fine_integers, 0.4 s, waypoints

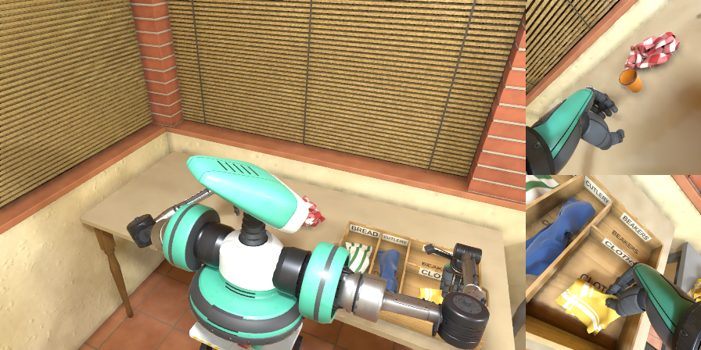R 421 -528 901, -33 0 -94, 94 -1 -33, 0, tips 14 36 125, 21 51 126, 4 51 126, -13 47 122, -28 49 109. L 489 301 940, 1 -1 -100, -100 0 -1, 36, tips 15 -22 124, 21 -72 126, 4 -72 125, -13 -73 122, -27 -75 109. Base. Camera -594 -336 1915, 76 37 -54, 43 -90 -1
42139,-52815,90121,-20528,-20272,3427,23,1396,3573,12510,2124,5075,12579,442,5117,12557,-1296,4718,12172,-2780,4914,10936,48947,30051,93998,-22229,22166,-204,3587,1532,-2153,12403,2121,-7243,12562,357,-7236,12518,-1279,-7314,12188,-2746,-7485,10937,0,0,0

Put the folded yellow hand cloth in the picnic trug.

44779,-52569,87427,-20333,-20081,3646,0,1559,4595,12223,2046,4429,12390,422,4832,12446,-1295,4709,12170,-2777,4988,10935,48978,30033,93979,-22230,22167,-202,3496,1459,-2192,12406,2117,-7227,12559,361,-7172,12514,-1274,-7257,12182,-2738,-7442,10936,6,16,4
